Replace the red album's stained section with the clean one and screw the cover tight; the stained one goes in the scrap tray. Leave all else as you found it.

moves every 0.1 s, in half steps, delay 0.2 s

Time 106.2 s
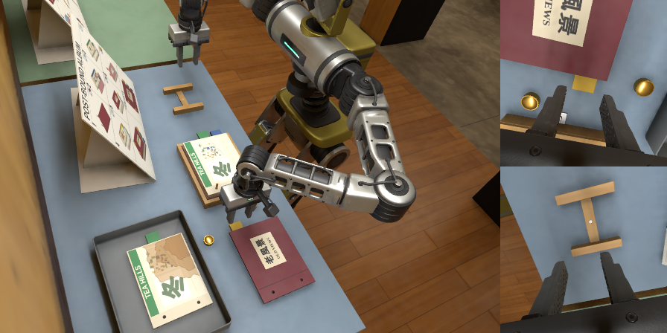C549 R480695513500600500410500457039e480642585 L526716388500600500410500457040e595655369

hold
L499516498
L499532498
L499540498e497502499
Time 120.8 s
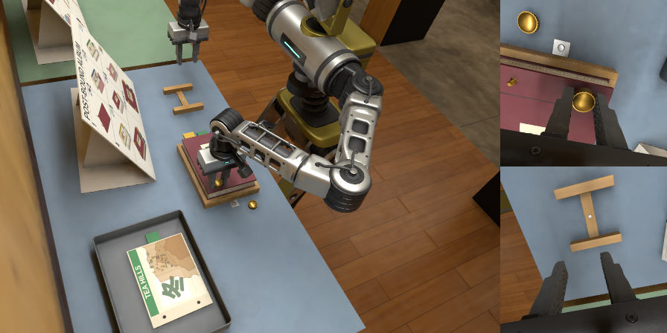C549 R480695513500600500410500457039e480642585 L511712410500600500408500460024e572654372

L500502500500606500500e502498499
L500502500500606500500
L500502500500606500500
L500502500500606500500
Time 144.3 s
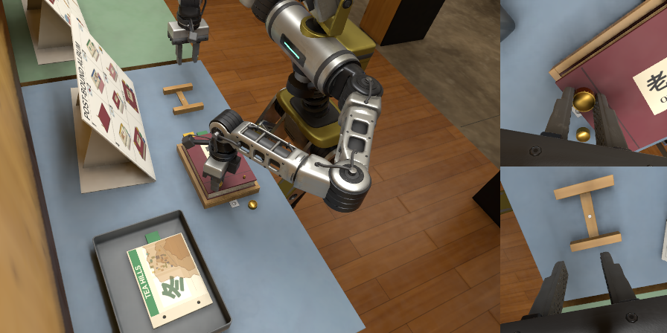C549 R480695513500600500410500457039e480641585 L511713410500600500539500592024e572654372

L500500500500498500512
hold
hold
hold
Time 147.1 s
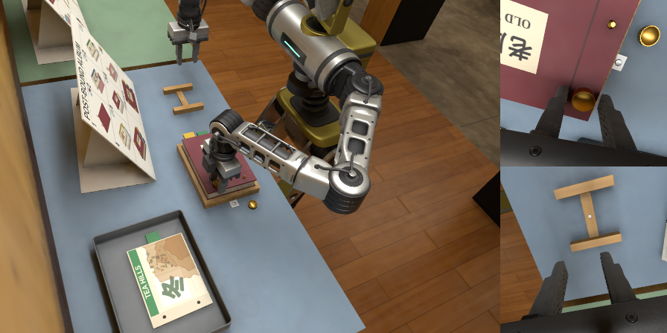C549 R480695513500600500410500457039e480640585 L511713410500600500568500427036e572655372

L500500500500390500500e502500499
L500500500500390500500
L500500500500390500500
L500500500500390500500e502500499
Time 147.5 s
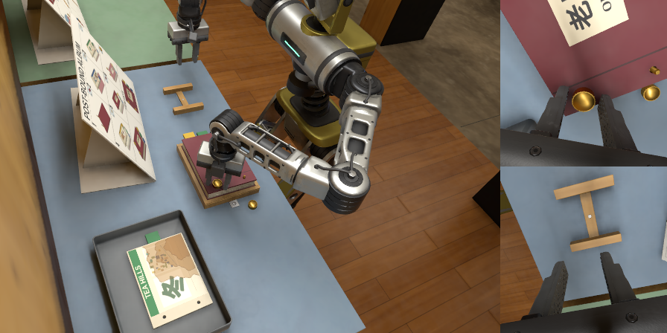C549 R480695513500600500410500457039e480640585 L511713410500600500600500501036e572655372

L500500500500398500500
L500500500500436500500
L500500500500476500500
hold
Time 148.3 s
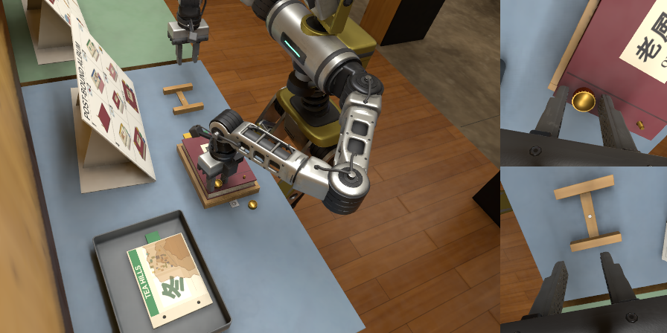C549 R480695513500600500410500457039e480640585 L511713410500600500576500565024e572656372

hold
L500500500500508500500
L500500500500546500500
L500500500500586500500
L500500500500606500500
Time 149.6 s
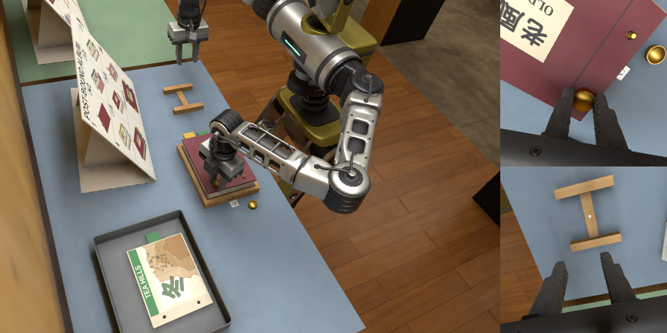C549 R480695513500600500410500457039e480640585 L511713410500600500556500417024e572655372

L500500500500610500500
L500500500500610500500
L500500500500610500500e499494498
L500500500500610500500
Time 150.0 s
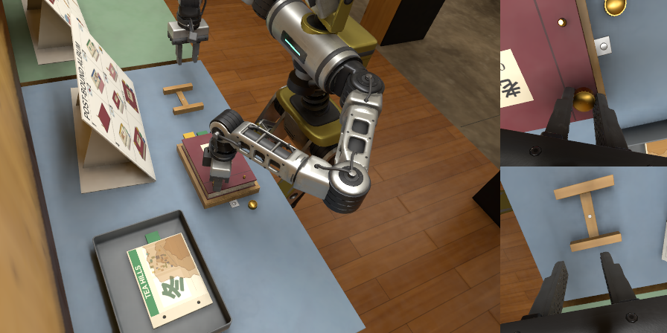C549 R480695513500600500410500457039e480639585 L511713410500600500476500403024e572655372

L500500500500610500500
L500500500500610500500
L500500500500610500500e498492501
L500500500500612500500
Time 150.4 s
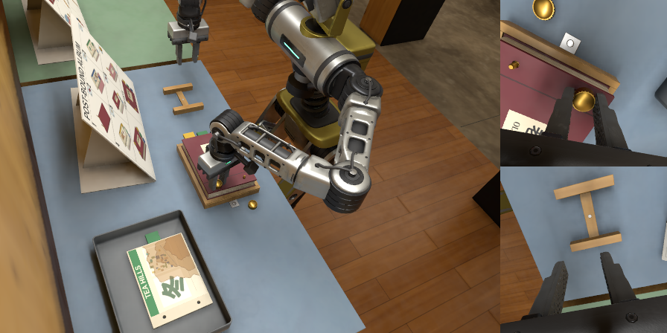C549 R480695513500600500410500457039e480641585 L511713410500600500408500461024e572655372

L500500500500612500500
L500500500500610500500
L500500500500610500500
L500500500500610500500e500496500
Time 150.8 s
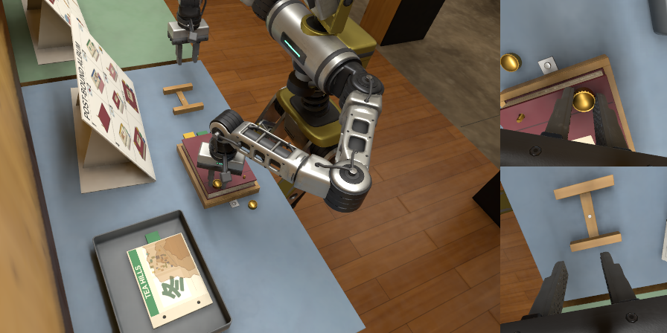C549 R480695513500600500410500457039e480640585 L511713410500600500409500542024e572654372

L500500500500610500500
L500500500500610500500
Re502500499 L500500500500610500500e500494500
L500500500500612500500
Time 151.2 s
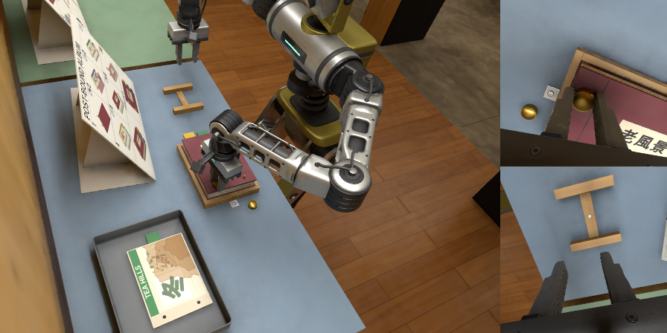C549 R480695513500600500410500457039e480640585 L511713410500600500460500592024e572654372

L500500500500604500500
L500500500500566500500
hold
L500500500500506500500
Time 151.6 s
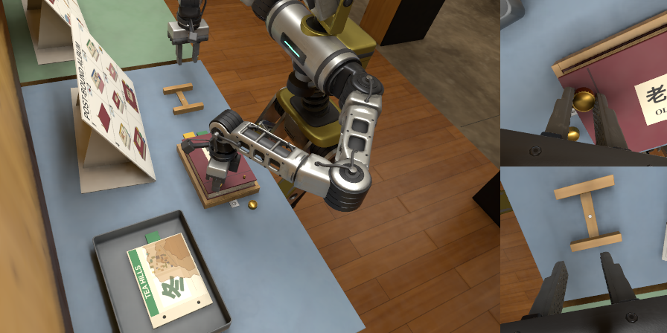C549 R480695513500600500410500457039e480640585 L511713410500600500536500593024e572653372

hold
L500500500500502500512
hold
hold
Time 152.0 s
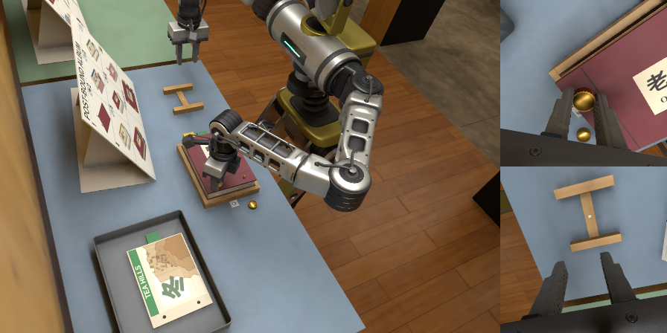C549 R480695513500600500410500457039e480640585 L511713410500600500538500592036e572653372

hold
L500500500500494500500
L500500500500466500500
L500500500500436500500
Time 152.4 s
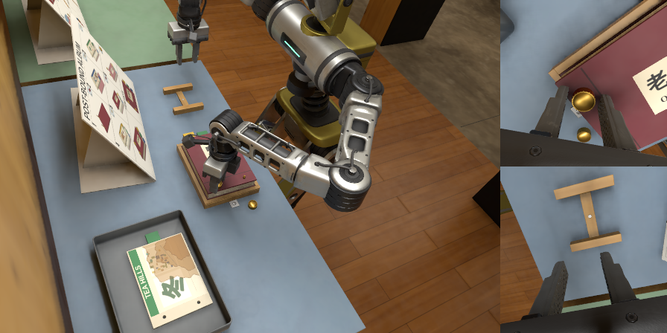C549 R480695513500600500410500457039e480640585 L511713410500600500537500593036e572653372

L500500500500422500500e502498499
L500500500500420500500
L500500500500420500500
L500502500500424500500
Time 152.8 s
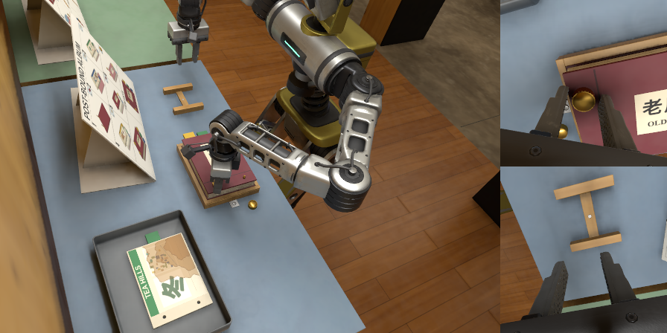C549 R480695513500600500410500457039e480639585 L511713410500600500477500597036e572653372

L500500500498452501500
hold
L500500500500498500500
hold
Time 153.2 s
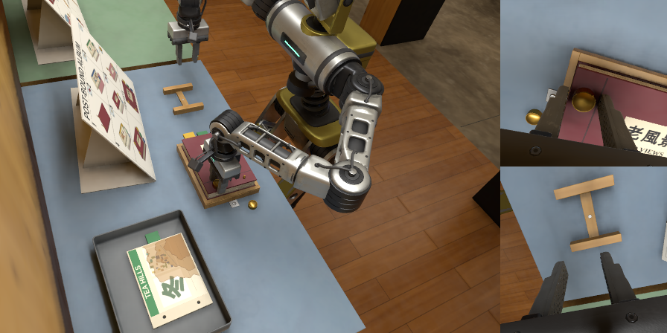C549 R480695513500600500410500457039e480639585 L511713410500600500450500587036e572654372

L500500500500500500480
hold
hold
hold
L500500500500506500500
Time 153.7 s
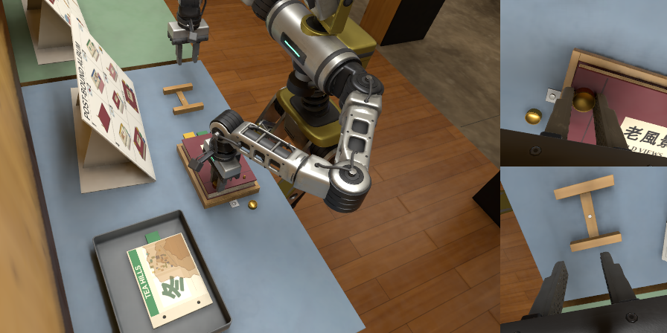C549 R480695513500600500410500457039e480639585 L511713410500600500450500587024e572654372

L500500500500532500500e500494500
Re499506503 L500500500500560500500
L500500500500574500500
L500500500500578500500
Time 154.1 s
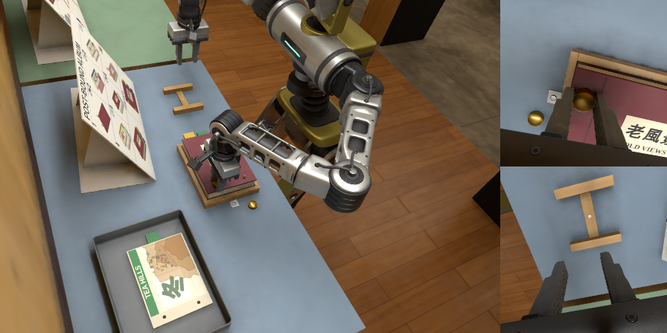C549 R480695513500600500410500457039e480640585 L511713410500600500470500596024e572653372

L500500500500578500500e500496500
L500500500500572500500
L500500500500544500500
L500500500500518500500
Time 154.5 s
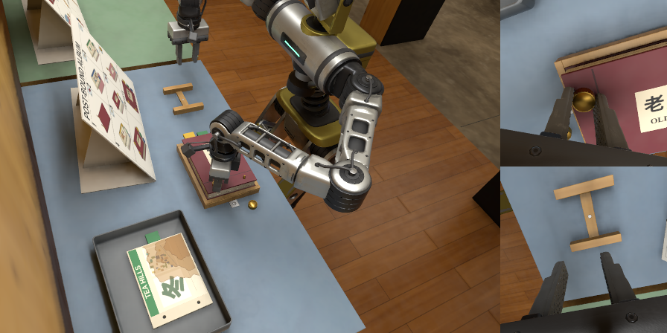C549 R480695513500600500410500457039e480640585 L511713410500600500520500598024e572653372

hold
hold
L500500500500502500514
hold
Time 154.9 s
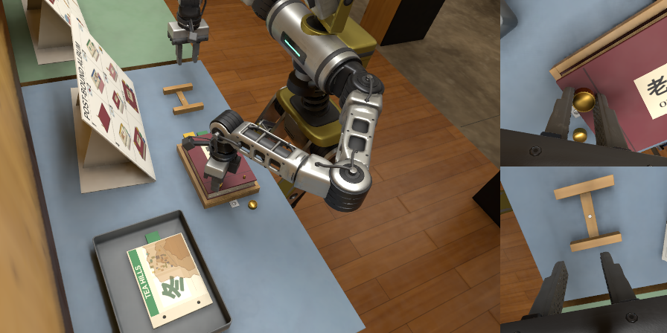C549 R480695513500600500410500457039e480640585 L511713410500600500532500595024e572653372

hold
hold
L500498500
L500488500
L500476500
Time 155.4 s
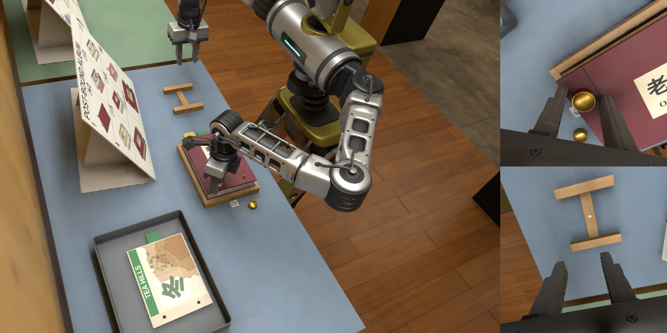C549 R480695513500600500410500457039e480640585 L511713410500600500533500594038e572653372

L500472500
L500476500500492500500
L500486500500454500500
Re501500502 L500496500500412500500e498492501
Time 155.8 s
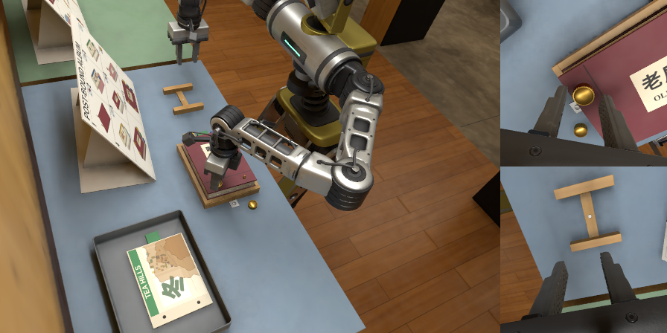C549 R480695513500600500410500457039e480640585 L511708410500600500531500595038e572651372

L500500500500392500500
L500500500500390500500
L500500500500390500500
L500502500500390500500e497498502
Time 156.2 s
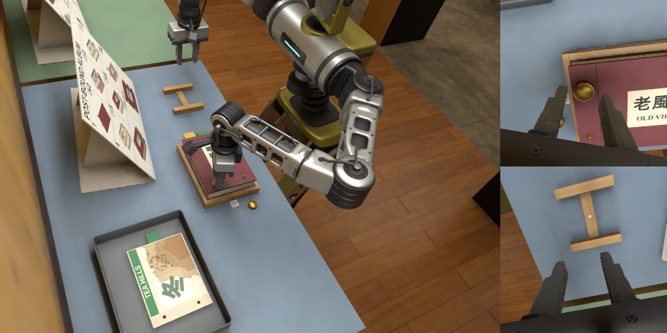C549 R480695513500600500410500457039e480640585 L511707410500600500459500591038e572651372

L500502500500390500500
L501500502500396500500
L509500500500428500500
L521500497500462500500
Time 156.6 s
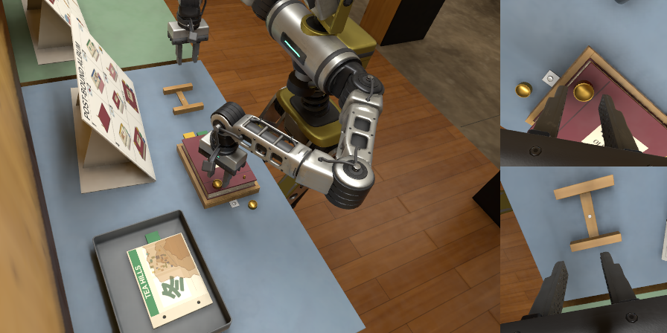C549 R480695513500600500410500457039e480640585 L511708410500600500409500542038e572651372

L534500495500472500500
L543502492502468499500e543494492
L548502491502464499500
L549500493500462500500
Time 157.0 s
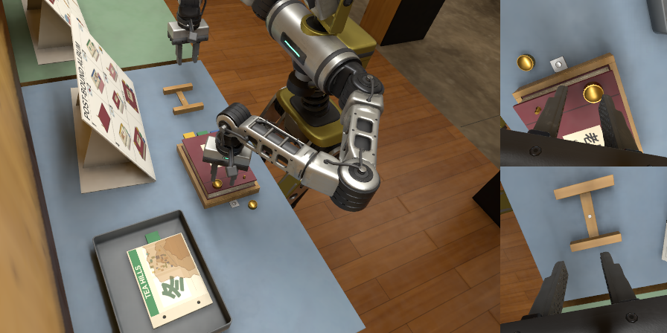C549 R480695513500600500410500457039e480640585 L517708409500600500400500506038e579651371

L551500492500462500500
L551502492500462500500
L549502493500464500500
L544502493499466498503
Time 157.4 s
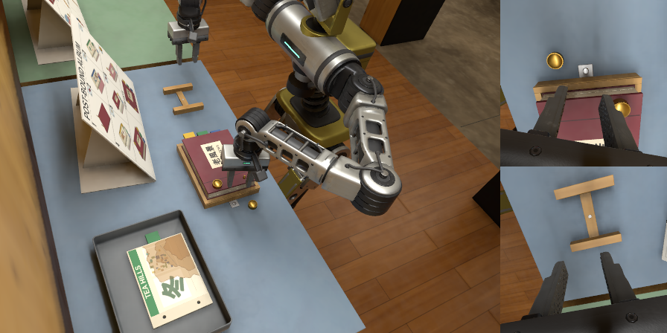C549 R480695513500600500410500457039e480640585 L527708408499600500402500480038e590651369

L534502495501472497500
L523502496502482499500
L512500498500492500500
hold
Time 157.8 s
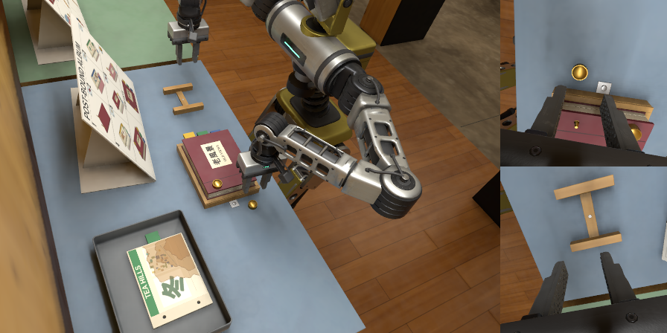C549 R480695513500600500410500457039e480640585 L536708406500600500410500457041e598651370

L500500500
hold
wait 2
L500524500
L499548498
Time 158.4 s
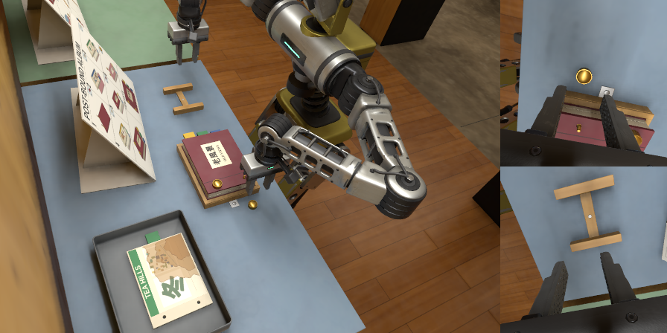C549 R480695513500600500410500457039e480640585 L537708406500600500410500456041e599651370

L501566497
L499570498
L500560500e491510500
L500544500e496508500
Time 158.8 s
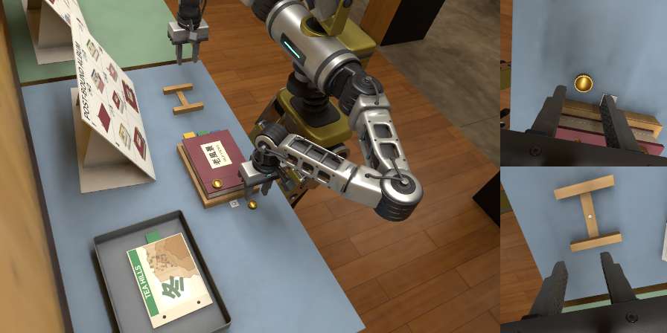C549 R480695513500600500410500457039e480640585 L537721406500600500410500457041e598656370

L500522500e498508501
L500508500e502502499
hold
hold
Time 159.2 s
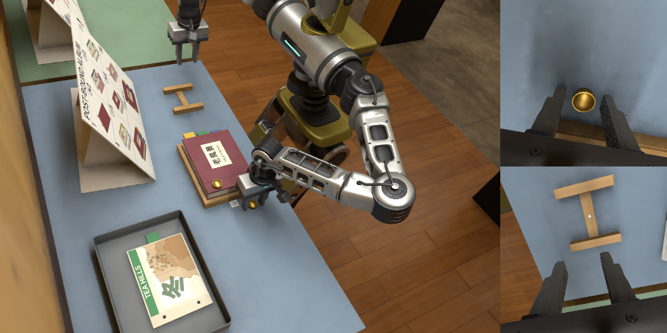C549 R480695513500600500410500457039e480640585 L537727406500600500410500457041e597657370

hold
L500500500500500500475
hold
hold
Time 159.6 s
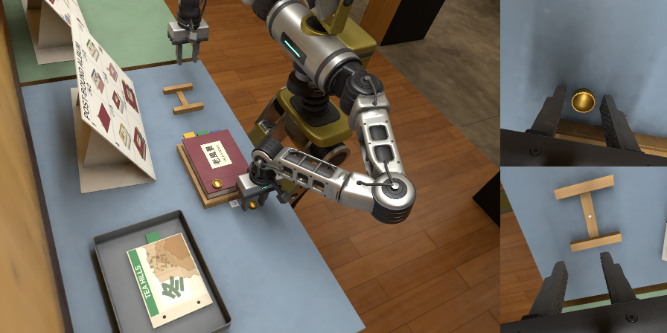C549 R480695513500600500410500457039e480640585 L537727406500600500410500457025e597657370

hold
L500486500
L500464500
L500438500
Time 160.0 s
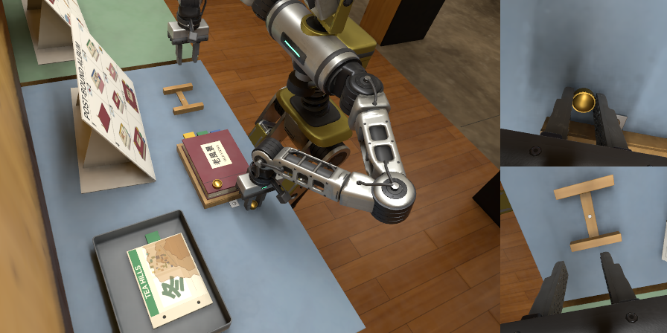C549 R480695513500600500410500457039e480640585 L537726406500600500410500457024e597656370

L501418502
L488424520
L468450553
L458480565
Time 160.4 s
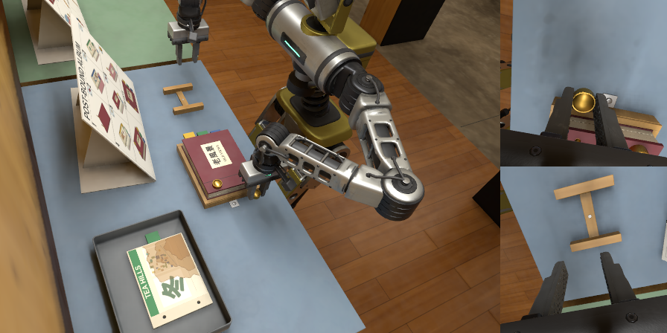C549 R480695513500600500410500457039e480640585 L536711407499600500410499457024e597652370

L465502552
L481512531e458500503
L493508513e485496502
hold
